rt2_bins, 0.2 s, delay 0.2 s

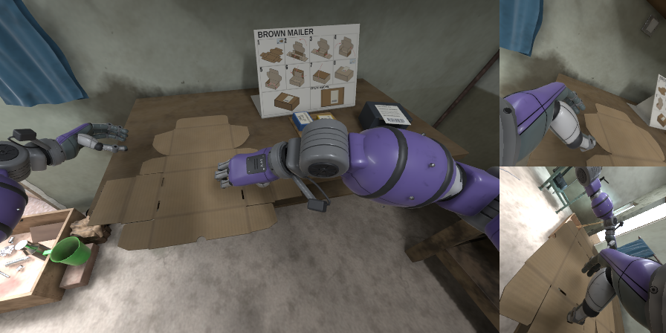R 454 -55 885, 47 2 -89, 12 99 8, 80, tips 15 -1 124, 21 94 125, 4 94 125, -12 95 122. L 675 270 892, 18 -85 -49, -98 -18 -5, 56, tips 15 -11 125, 21 -83 126, 4 -83 125, -12 -83 122. Base. Camera 182 -15 1246, 66 -13 -74, -19 -98 0

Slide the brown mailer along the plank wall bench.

0 119 159 116 128 106 129 85 128 128 127 128 126 128 128 124 128 128 128 128 138 120 115 115 129 125 105 128 128 128 128 128 128 128 128 128 128 128 128 128 128 128
